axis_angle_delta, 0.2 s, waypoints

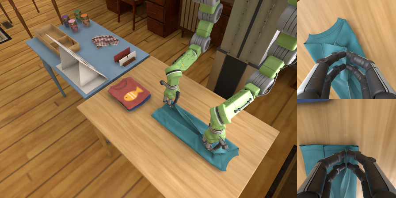R 347 -154 36, 0 0 -100, -100 0 0, 0, tips 18 -7 147, 18 8 147, -18 7 148, -18 -9 148. L 432 185 62, 0 9 -100, 87 -48 -4, 0, tips 19 5 147, 18 -8 146, -18 -8 147, -18 5 147. Base. Camera 934 279 972, -43 -46 -78, -70 71 -4

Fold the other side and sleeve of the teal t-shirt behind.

right position: 0.2 0.0 -0.4; rotation: -0.12 -0.99 -0.01 0.2; thumb: 0.0 2.9 -1.9; index: 0.0 -4.1 -2.9; middle: 0.0 -4.1 -3.0; ring: 0.0 4.2 -3.0
left position: 0.4 0.0 -1.4; rotation: -0.86 0.05 -0.51 3.0; thumb: -0.1 -3.0 -2.0; index: 0.0 3.9 -2.7; middle: 0.0 4.0 -2.9; ring: 0.0 -3.8 -2.9
base: 0.0 0.0 0.0
